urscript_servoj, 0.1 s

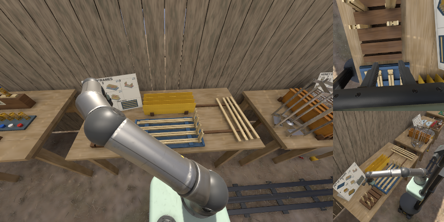R joints -69 52 -41 68 33 71 119, 471 476 204, 0 -1 -100, 100 0 0, 41. Torso joints 572. Base. Camera 9 145 761, 64 -4 -77, -6 -100 0
servoj([-1.2088, 0.9110, -0.7138, 1.1899, 0.5728, 1.2418, 2.0822])
rq_move(159)
set_torso([0.572])
set_base([0.000, 0.000, 0.0000])

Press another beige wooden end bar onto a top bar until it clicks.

servoj([-1.1503, 1.0528, -0.6801, 0.9093, 0.5939, 1.3386, 2.1850])
